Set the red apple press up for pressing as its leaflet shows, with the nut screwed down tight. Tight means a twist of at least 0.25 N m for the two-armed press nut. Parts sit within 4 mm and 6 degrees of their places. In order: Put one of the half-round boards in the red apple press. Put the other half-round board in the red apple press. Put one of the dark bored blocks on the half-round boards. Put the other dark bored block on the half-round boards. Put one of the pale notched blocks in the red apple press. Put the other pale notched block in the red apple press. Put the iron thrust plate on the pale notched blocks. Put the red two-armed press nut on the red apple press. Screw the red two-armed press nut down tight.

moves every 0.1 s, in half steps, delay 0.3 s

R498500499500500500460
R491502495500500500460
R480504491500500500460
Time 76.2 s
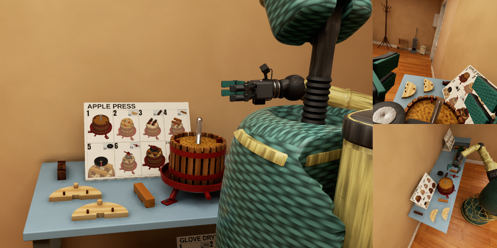C515 R536555559401507488489505599112e706575535

R463508485501500498460
R447514480501500496479
R432522475501502492500
R421530472503504486500
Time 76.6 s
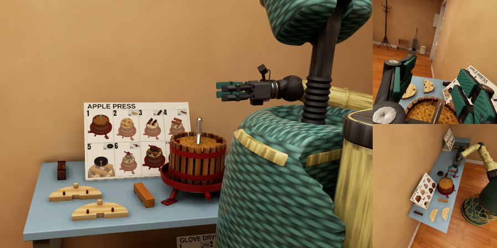C515 R533555558401506488489505599066e705573536

R418534468504504482500
R420536469503504480500
R425536471503504480500
R430538475503506478500
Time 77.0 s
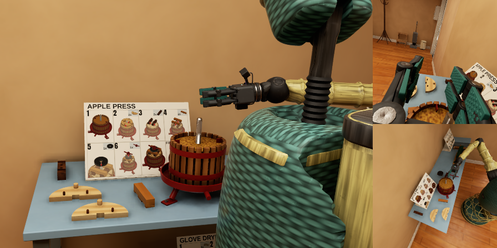C515 R518561552402514490490505599050e696555543

R434542476503506478500
R434542476503506478500
R434544476503506478500
R436544477504504476500
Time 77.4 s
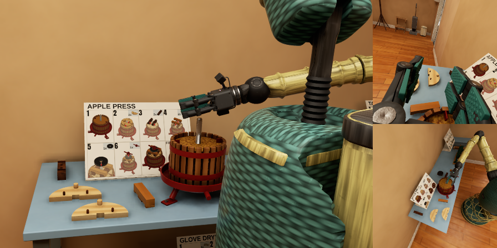C515 R502569547405529493494504600050e676527547

R435546474503504473500
R435550474503506473500e354402464
R435554474503506473500
R437558475501506473500
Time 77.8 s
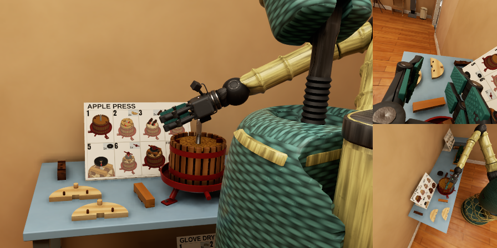C515 R488578542411545497498503600050e650501545

R436558477501506473500
R437562475501506473500
R439564475502506475500
R440566478502506475500
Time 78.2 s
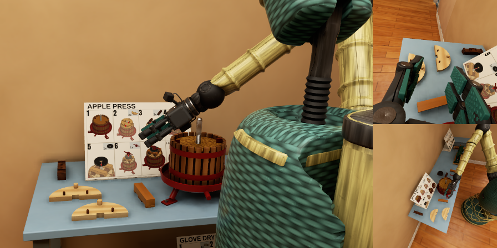C515 R474590537421562501503502600050e618483537

R440568478500504475500
R439570475499504477500
R439576475501504477500
R444576479501504479500
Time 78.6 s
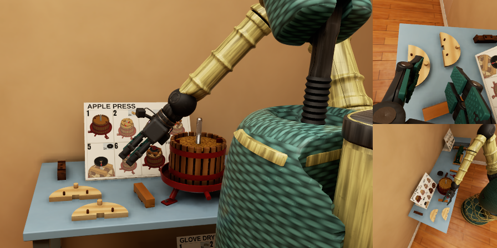C515 R461605532435576504507501600050e584474524

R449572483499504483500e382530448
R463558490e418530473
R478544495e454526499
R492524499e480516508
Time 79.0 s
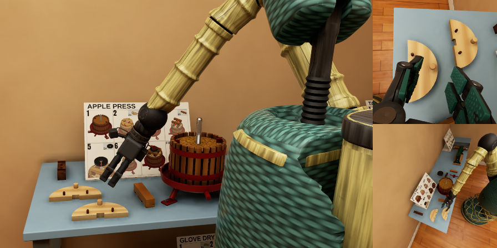C515 R448621527448585505510500600050e553477510

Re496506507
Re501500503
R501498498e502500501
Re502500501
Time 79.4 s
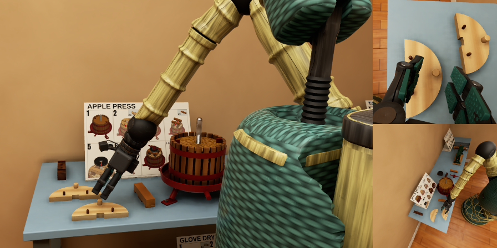C515 R443629526450586505511500599050e540482507

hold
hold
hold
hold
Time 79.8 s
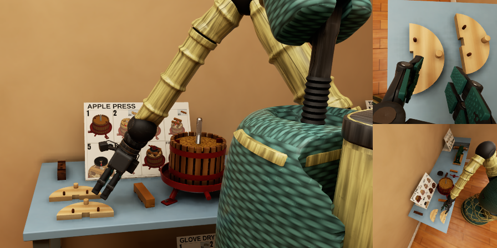C515 R443629526450586505510500599050e540482507

R491494501
R480488502
R468480502501498498500
R456476504501496498500
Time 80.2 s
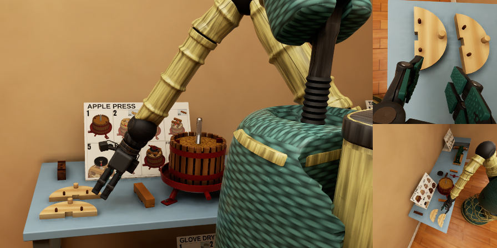C515 R443629526450586505510500599050e541482508

R443478506500490500500
R432484507500484500500
R430500508500482500500
R437516504500486500500
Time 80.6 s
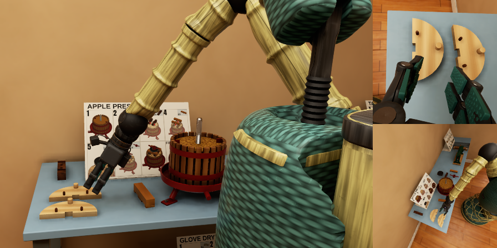C515 R435624527451587504508500600050e537482501

R457526503499492502500
R478526501
R491514501
hold
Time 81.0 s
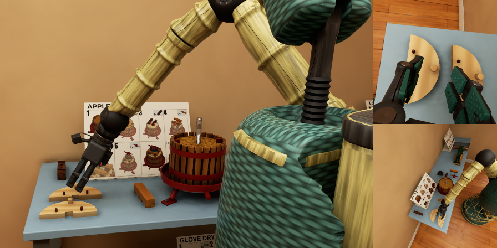C515 R422626528451587498497500600050e529488502

R501500498
hold
hold
hold
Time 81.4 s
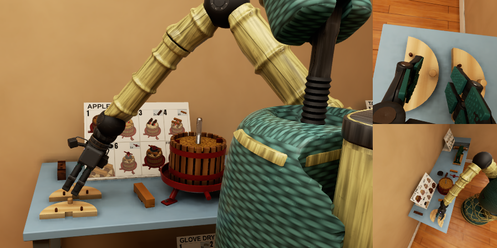C515 R420628528450587498496500600050e526491504

R494510500
R485524499e487520515
R479534499e482530522
R475534500e477532518
R479528499
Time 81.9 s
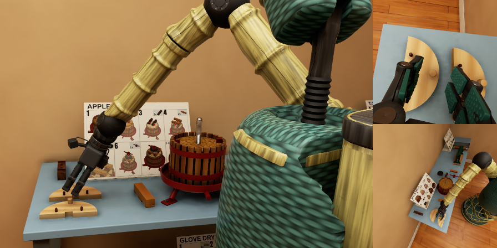C515 R419629528450587498496500600050e526492504

R486522497
R494512498
R498504499
hold
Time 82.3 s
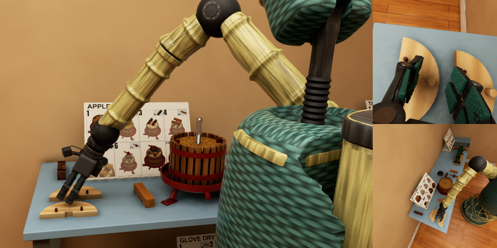C515 R415636528450587498496500600050e521498508

R500500500500500500460
R500500500500500500460
R500498500500500500460
R501498498500500500466
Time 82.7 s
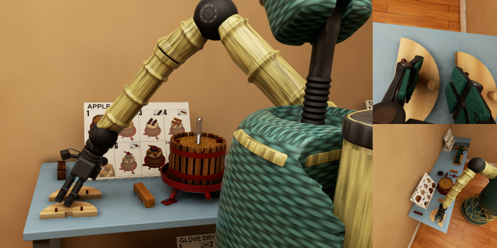C515 R414638528450587498496500600050e520499508

hold
R500500500
hold
hold
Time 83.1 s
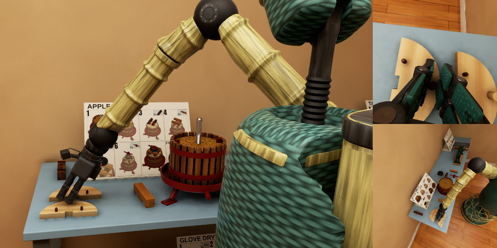C515 R414637528450587498496500600015e520499508

hold
R502484501
R505466504e518480496
R516444514e535468501
R527432526e546460502
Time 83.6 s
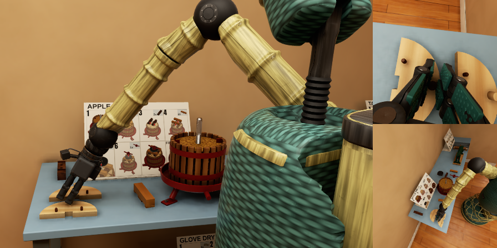C515 R414637528450587498496500600014e520499508

R540422539e559452507
R552422547500498500500
R560424554
R563426559
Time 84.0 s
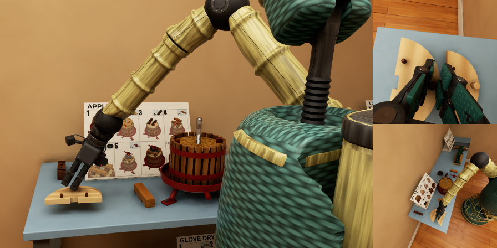C515 R418625532450587498496500600014e527493508

R563430559
R563430559499498497500
R564430561
R566432560e576472513
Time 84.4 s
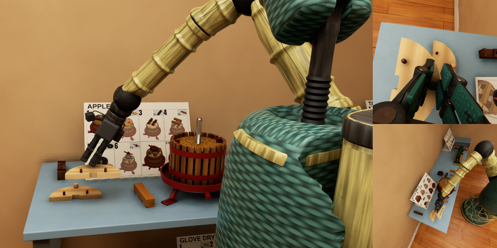C515 R431609544450586498496500600014e542482510

R568436561e575476515
R570438563500498500500e571480513
R572442564e570482513
R573446564e570486511
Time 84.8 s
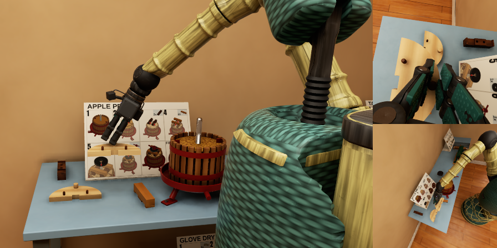C515 R445595556450587497495500600014e558476513

R578450564e570488511
R583454561
R590462557500498500500
R595472551
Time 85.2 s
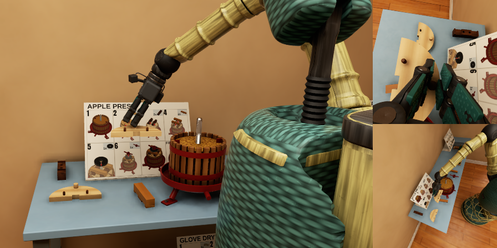C515 R461583570450587497494500600014e574472515

R600486542
R603498532e578498507
R601512521e578500507
R596524511499498497500e570502506
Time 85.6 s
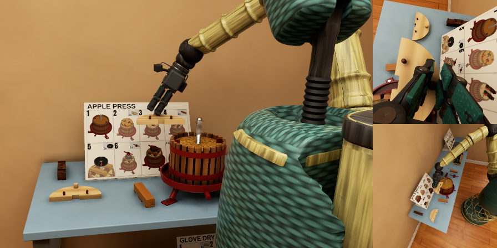C515 R481575581449586496493500600014e591470518

R578532501e556504504
R557534494e539504504
R535532490e522504503
R518526489e511502504
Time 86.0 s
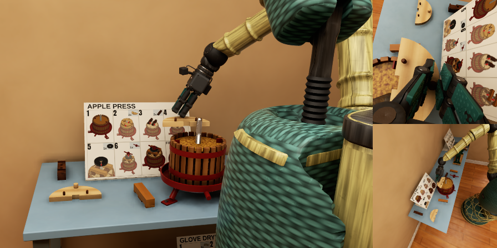C515 R502579585450586496492500600014e608470519

R509516492
hold
hold
hold
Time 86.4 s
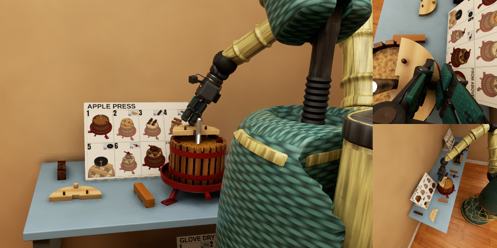C515 R508585583450587496492500600014e614471520

R503504497500502500500
R508508494
R508508494
R503508499
R500510500
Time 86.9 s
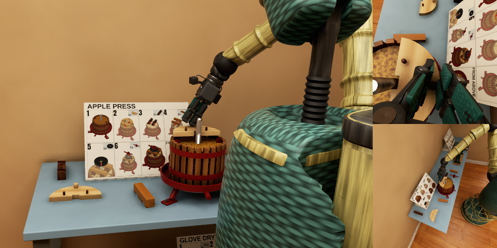C515 R509586583450587496492500600014e614471520

R498512499
R501510498
R501510498
R500512500
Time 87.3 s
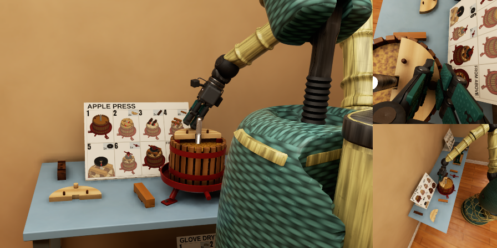C515 R510588583450587496493500600014e615471521

R498510499
hold
R501500498
hold
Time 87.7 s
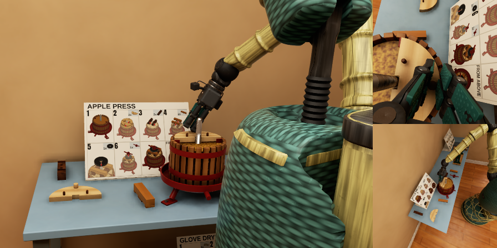C515 R510591583450587496493500600014e614472522

hold
R500500500500500500519
hold
hold
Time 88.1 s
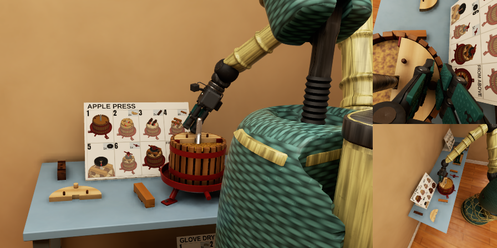C515 R510592583450587496493500600014e614472523

R498500499
hold
hold
hold
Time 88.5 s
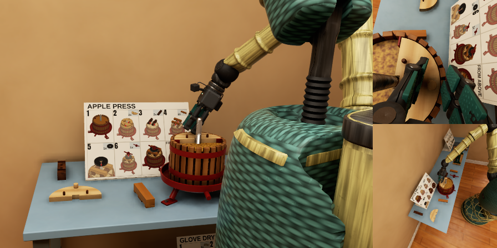C515 R510592583450587496493500600034e614472523

R500486500
R500470500
R497450497
R487440496500498500500
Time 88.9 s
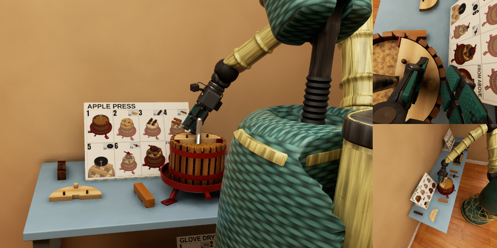C515 R510591583450587496493500600034e614472523

R457444490500492500500e482490484
R425458484500486500516e461500502
R404480479500482500500e444508517
R396498476500480500500e435516531
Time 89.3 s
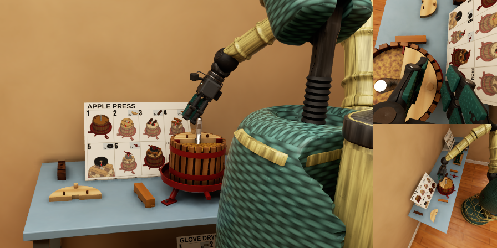C515 R508581582450587496492500600034e614469518

R399514475499478502500
R401526475499476502500
R403536476499474502500
R403542476499472502500
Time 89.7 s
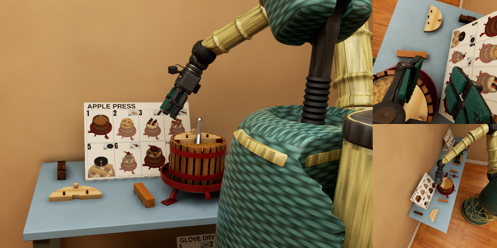C515 R488577577452587489478500598050e603470520

R406550477499472502500
R410554479499472502500e428558552
R413558477499472504500
R415560478499472504500
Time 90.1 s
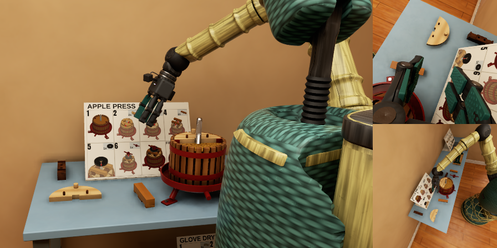C515 R467585572455587479459501591050e586478530

R415562478499472502500
R415562478499474502500
R415564478501474503500
R418564479501476503500
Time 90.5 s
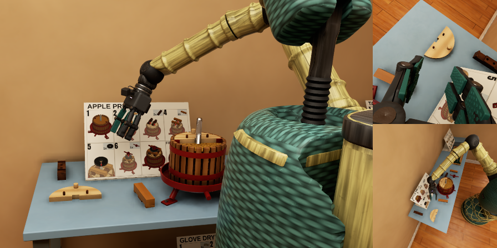C515 R448597568460586470441501581050e569490539

R419566477499478502500
R421568478499480502500e423582517
R429568479499482502500
R441564480499486502500
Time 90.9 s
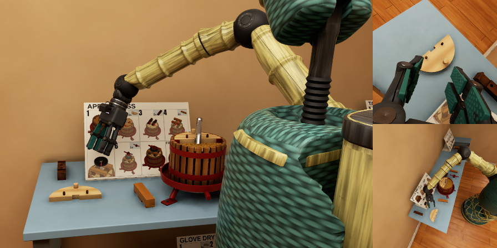C515 R430611563466586462427501568050e550505544

R459552484
R477538488
R491520495
hold
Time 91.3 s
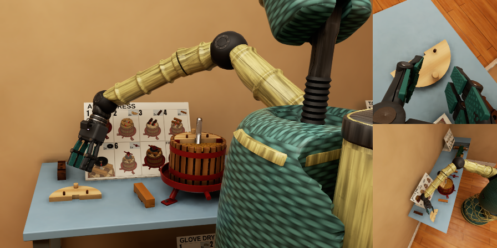C515 R415625559471586458419501558050e535522546

hold
hold
R499510497
R496522494
R494530492
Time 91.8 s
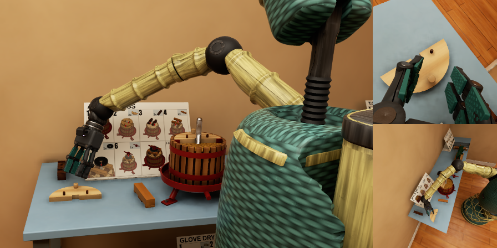C515 R413629558470586458419500558050e531526546

R492532491
R494526494
R496520494
R499510496
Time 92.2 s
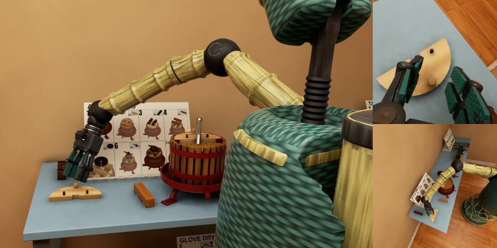C515 R412633557470586458419501558050e530528546

R501504498
hold
R500500500502500501460
R499500497502500501460
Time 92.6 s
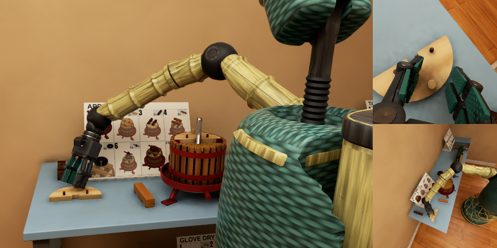C515 R412637556470586458419500558050e528531546

R499498497500500500460
R500498500500500500469
hold
hold
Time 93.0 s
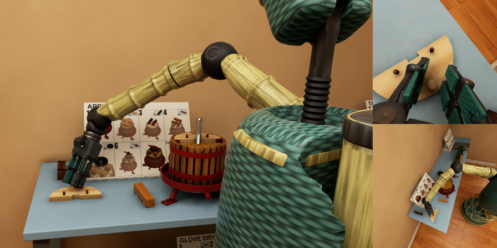C515 R411637556470586459419500558018e528530546

hold
hold
R503484499
R505466497
R516448497500492500500
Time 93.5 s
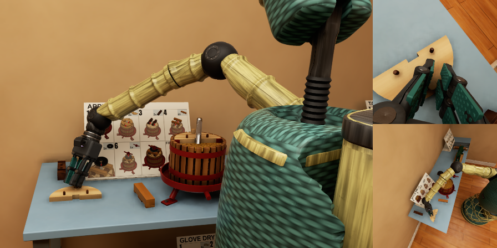C515 R412637556470586459419500558014e528530546

R527440494498484499500
R540440492498474499500e533474509
R547444490498466499500e532478511
R550448489498462499500e527482509
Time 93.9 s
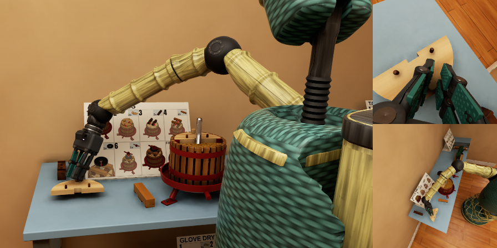C515 R414630555471586458417499555014e530526545

R548454489498460499500e523484506
R548460489501460498500e520486504
R546462488501460498500e516486501
R546464488498460499500
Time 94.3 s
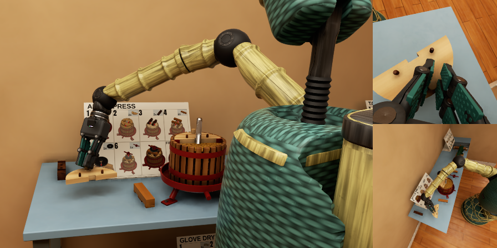C515 R424618553482586452406499534014e537520547

R546466490498460499500
R543468491498460499500
R543468491499462497500
R541468490501462498500
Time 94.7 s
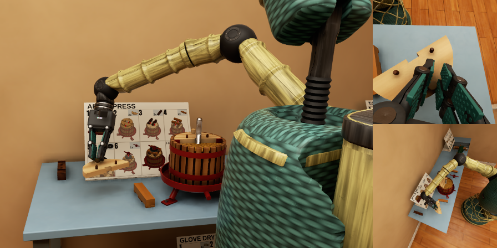C515 R433610551497586449400499505014e541517547

R541470490500460500500
R542472489498460499500
R541472490499460497500
R539470492499460497500e509488497
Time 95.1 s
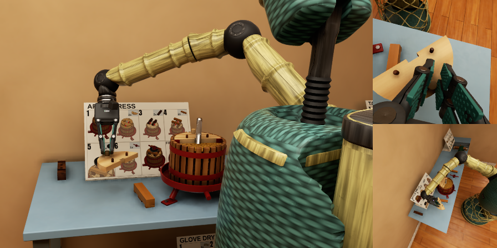C515 R442604549511586451403500477014e544514547

R539472490501460498500e513488498
R541474490500460500500
R539474490498462499500
R539472492499462497500
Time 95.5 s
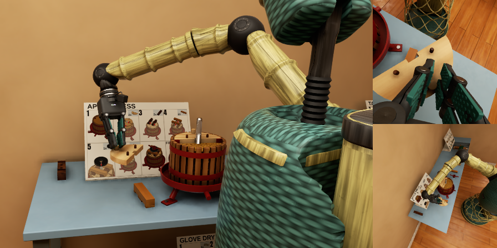C515 R451598547525586456413500450014e546510546

R538474494501460498500
R538474494500460500500
R539474492500462500500
R540474492499462497500e522482497
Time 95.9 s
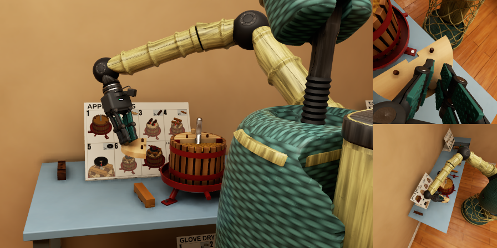C515 R459592545537586465431500427014e550506545

R538474494499462497500e524482497
R538474494500462500500e527480496
R540476494500462500500e529478495
R542476495500462500500e531480496
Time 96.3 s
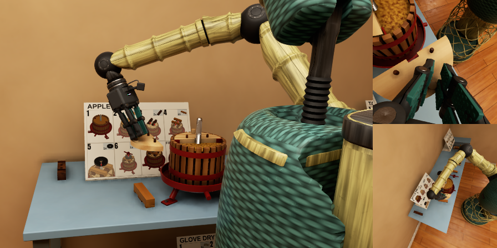C515 R468587543546586477455500411014e554502543

R541476497501462498500e533480496
R541476497501462498500
R541476497498462499500
R542478499498462499500
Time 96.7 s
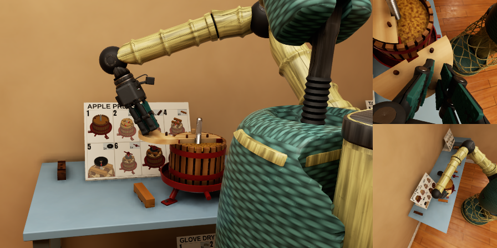C515 R477582542550586491482500402014e561497542

R546480501500462500500
R548482501500462500500e552486507
R548484501500462500500e554492509
R549488506500462500500e556492508
